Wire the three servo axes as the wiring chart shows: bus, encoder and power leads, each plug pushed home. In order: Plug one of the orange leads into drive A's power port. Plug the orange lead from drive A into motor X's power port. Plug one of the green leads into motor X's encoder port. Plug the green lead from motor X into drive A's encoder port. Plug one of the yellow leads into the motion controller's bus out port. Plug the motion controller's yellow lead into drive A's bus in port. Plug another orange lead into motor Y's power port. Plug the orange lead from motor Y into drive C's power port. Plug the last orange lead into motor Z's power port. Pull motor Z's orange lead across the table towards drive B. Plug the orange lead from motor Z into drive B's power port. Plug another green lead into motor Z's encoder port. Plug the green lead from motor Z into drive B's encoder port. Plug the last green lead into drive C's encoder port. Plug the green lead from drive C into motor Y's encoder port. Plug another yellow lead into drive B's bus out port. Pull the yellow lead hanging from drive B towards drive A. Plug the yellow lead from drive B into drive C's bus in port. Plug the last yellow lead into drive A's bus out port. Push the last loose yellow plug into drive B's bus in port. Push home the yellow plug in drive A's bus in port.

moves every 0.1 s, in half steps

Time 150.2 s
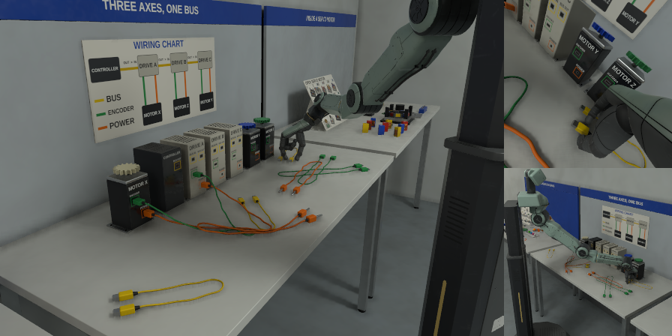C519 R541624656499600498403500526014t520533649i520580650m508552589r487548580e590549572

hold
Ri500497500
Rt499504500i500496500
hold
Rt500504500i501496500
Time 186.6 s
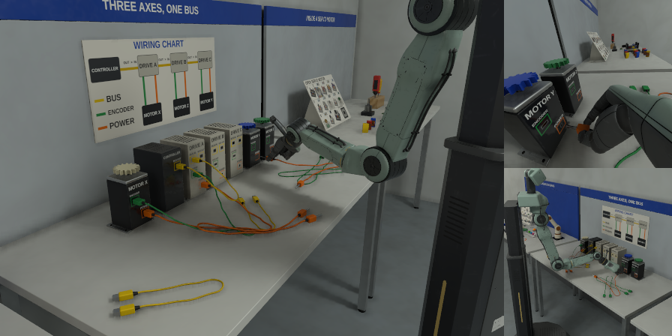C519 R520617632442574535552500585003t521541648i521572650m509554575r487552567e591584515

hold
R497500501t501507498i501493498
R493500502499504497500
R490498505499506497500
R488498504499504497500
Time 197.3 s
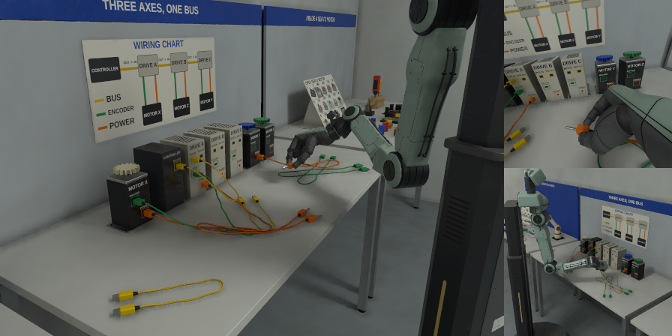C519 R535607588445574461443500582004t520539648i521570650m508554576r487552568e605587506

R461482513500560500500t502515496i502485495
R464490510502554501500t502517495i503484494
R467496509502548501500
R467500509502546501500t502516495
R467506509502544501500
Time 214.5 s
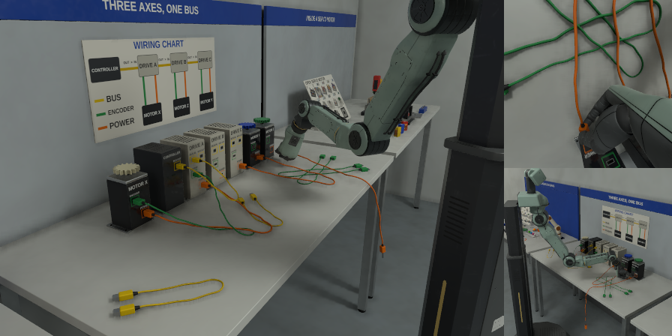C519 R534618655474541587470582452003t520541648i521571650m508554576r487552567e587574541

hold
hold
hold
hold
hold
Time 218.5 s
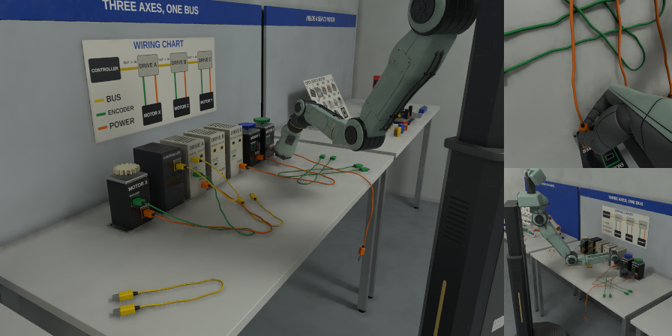C519 R530618658472541586471582451003t520541648i521571650m508554576r487552567e585571545

hold
R502500501
hold
hold
hold
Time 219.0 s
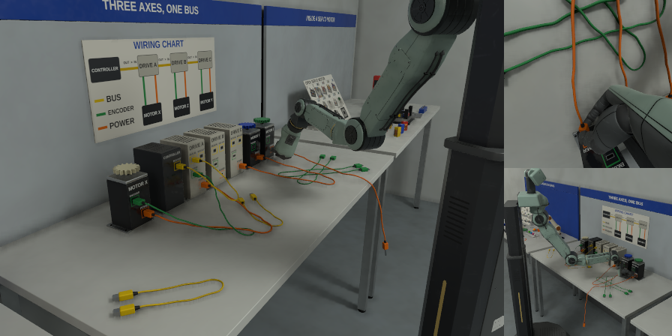C519 R530618658471541586471582451003t520541648i521571650m508554576r487552567e585571545

R494500504
R488500509t503525491i505473489r500499501
R486498510t504534486i507465483
R486498510t504535485i507464482
R483496511
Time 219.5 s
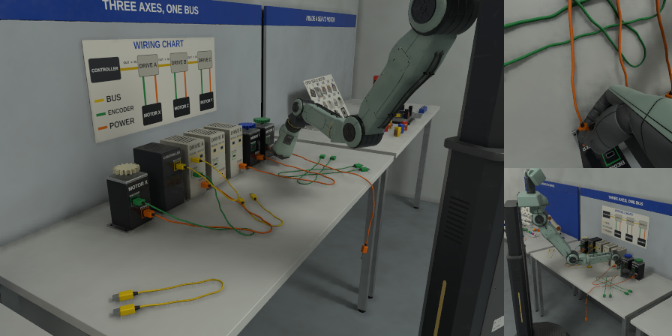C519 R528618660472542586472582451002t521541648i522570650m508554576r487551568e583569547

R479494511
R481498512
R480498514
R479494516
R476492519
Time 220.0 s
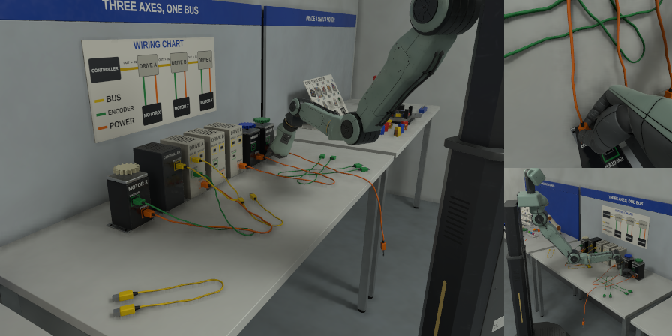C519 R525617661472542586472582451001t521542648i522570650m508554576r487551568e581568549

R476494519
R480494514
R483494513
R484496515
R484496515
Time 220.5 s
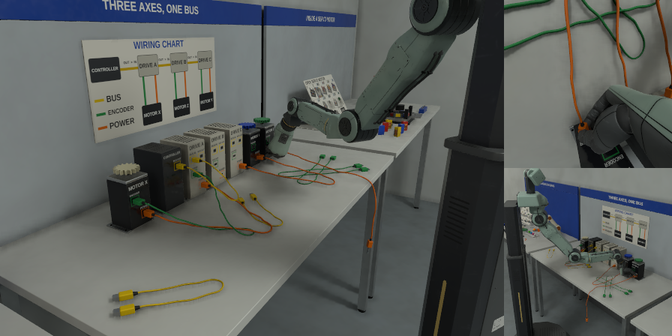C519 R524617662472542586472582450001t522542648i522570650m508554576r487551568e580566550

hold
R484496515
hold
Rt501527490i504472488
R490498511t500509497i501490497
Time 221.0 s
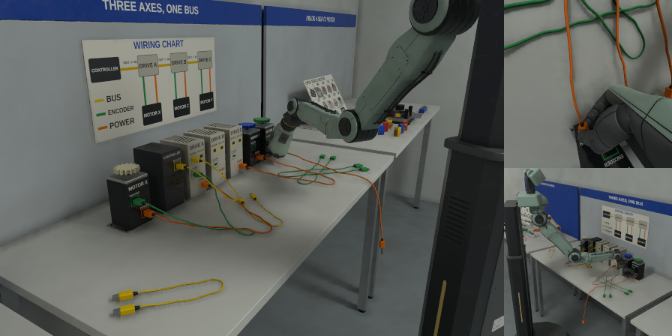C519 R524617662472542586472582451002t522541648i523571650m508554576r487551568e580566550

R497498508t500499500i499500500
R501500504i499500500
R504500501t500499500i500500499
R506500500
R506500502t500497500i500502500
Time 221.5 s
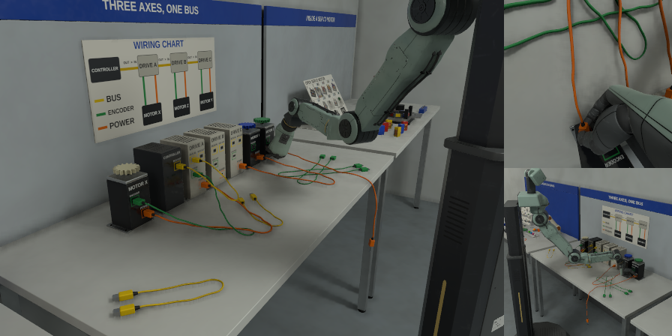C519 R524618662471541586472582451005t522539648i522574650m508554576r487551568e581567549

Rt499493500i499506500m500500502r500499503
Rt498493500i498507499m500500505r500499506
Rt498496500i498505499m500499505r500499506
Ri499502500m500499508r500499507
R499500497m500500505r500499506
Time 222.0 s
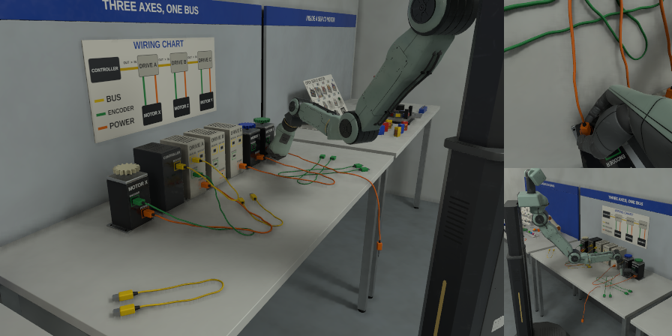C519 R525617662472541586471582451015t520532648i520581650m508552584r487549576e581567549

R497500497m500501505r500499504
R495500496i500499500m500500503r500499502
Rm500500503
R500500500m500500502
Rm500500502
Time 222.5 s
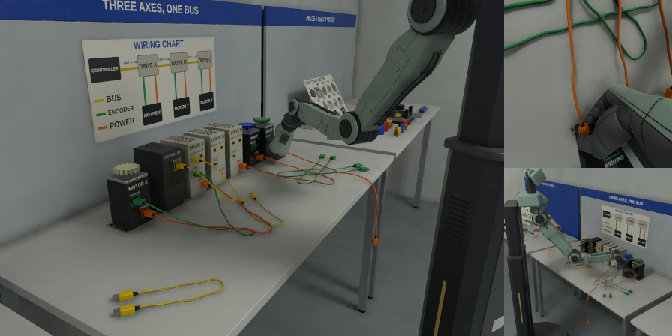C519 R524618662472541586472582451015t520532648i520581650m508553588r487548579e581567549

hold
hold
hold
hold
hold
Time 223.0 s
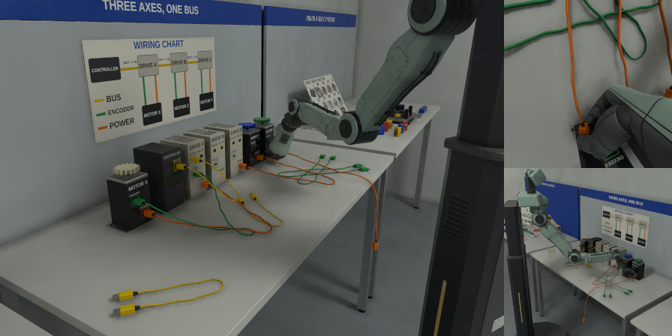C519 R524617662472541586472582451015t520532648i520581650m508552589r487548579e581567549

hold
hold
hold
hold
hold
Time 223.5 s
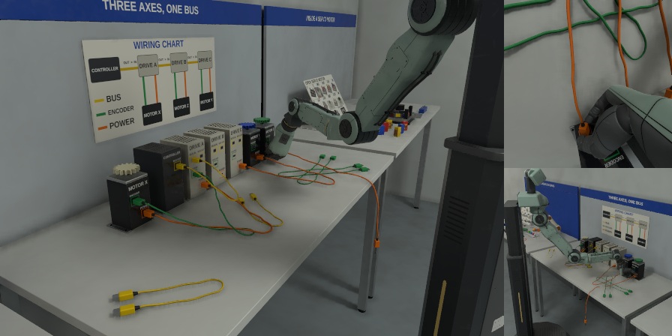C519 R524617662471541586472582451015t520532648i520581650m508552589r487548579e581567549

hold
hold
hold
hold
hold
R508492490i500498500
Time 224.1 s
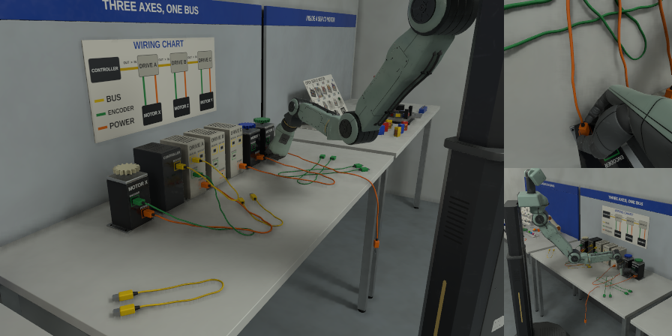C519 R524617662471541586472582451015t520532648i520581650m508552589r487548579e581567549

R516482480t500499500i500499500
R529470485t500508499i501491498m500500499r500500499
R538458495t500500501i500499500m499500500r500500501
R535452498498506499500t500502500i500501500r500500501
R529456491496516501500t500504499i500496499m500500499r500500499
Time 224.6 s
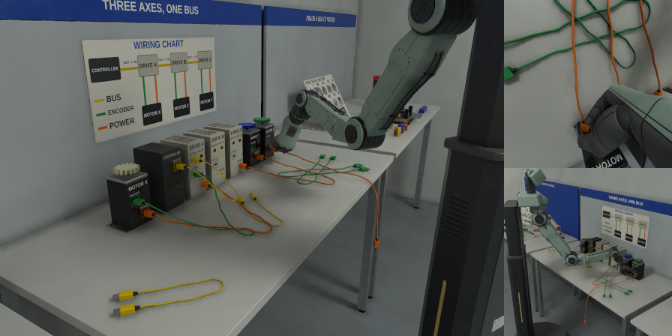C519 R532608658473542587471582451011t520535649i521577650m508552589r487548580e585571546

R526468482492526504500t500507498i501493498m500500497r500500497
R527480472487538506500t500499500i500502500m500500501r499500500
R533488461484550509500t500506499i500496499m501500500r500500499
R540492455483560511500t501513497i502488497m500500497r500501497
R545494453483566513500t502517495i503484495r500500496
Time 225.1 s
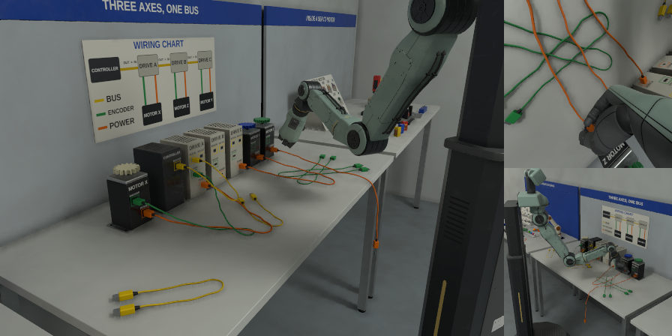C519 R542603649504552585447573458000t520544646i522569648m508552587r487549577e586574540

R547496453481570517500t499491502i498508502m500500502r500500503
R548498451482570519500i498513504m500500503
R549498454484570520500t499488503
R551500455486572520500m500500502
R553502455488572521500
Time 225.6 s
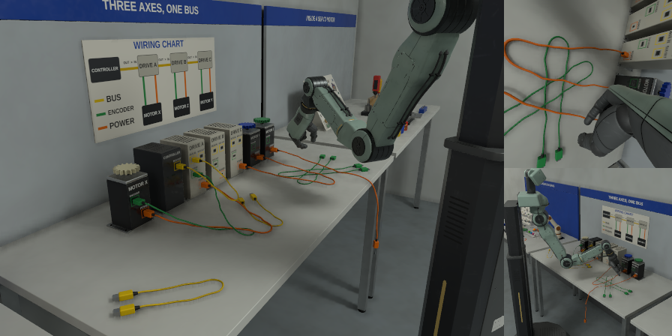C519 R557603635543569559417556495009t519536648i521577650m508552589r487549580e589577535

R553504453491570524500
R555502454493570525500
R555504454497570526500
R557506455499570525500
R558508451502570524500
